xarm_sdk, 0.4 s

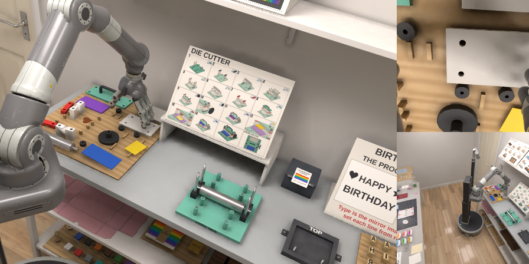R 520 388 64, -3 4 -100, 60 -80 -5, 152, tips 0 -92 176, 30 90 178, 0 90 178, -30 89 178. Camera 45 -854 1011, 45 66 -60, 88 -46 15
arm.set_servo_cartesian([519.8, 388.0, 64.4, -177.1, -0.1, 37.1])
arm.set_gripper_position(850)
arm.move_thumb(0.0, -92.0, 176.0)
arm.move_index(30.3, 90.2, 178.2)
arm.move_middle(0.0, 90.1, 177.9)
arm.move_ring(-30.3, 89.2, 177.7)

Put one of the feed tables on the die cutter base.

arm.set_servo_cartesian([530.1, 363.7, 59.5, -178.6, -0.1, 37.1])
arm.move_thumb(0.0, -93.0, 176.0)
arm.move_index(30.3, 89.2, 178.3)
arm.move_middle(0.0, 91.0, 178.1)
arm.move_ring(-30.3, 89.7, 177.3)
